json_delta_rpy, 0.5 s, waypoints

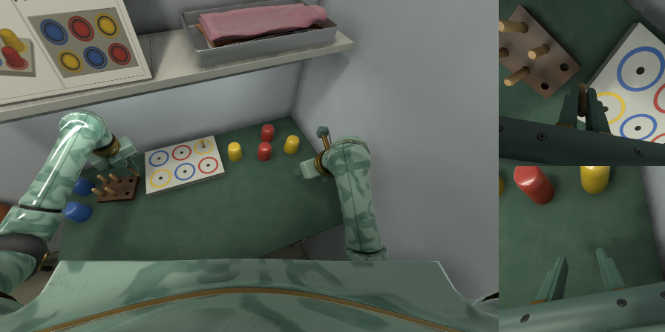R 420 -180 101, 39 15 -91, 35 -94 0, 40. L 431 398 78, 0 0 -100, 63 -77 0, 11. Base. Head 0 58. Camera 119 0 606, 53 0 -85, 0 -100 0

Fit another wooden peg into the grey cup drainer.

{"right": {"position": {"x": 0.1, "y": -0.2, "z": 0.0}}, "left": {"position": {"x": 43.4, "y": -189.5, "z": 2.1}, "rotation": {"roll": -0.1, "pitch": 0.0, "yaw": 0.0}, "grip": 0.00}, "base": {"forward": 0.1, "left": 0.1, "turn_left": 0.0}}
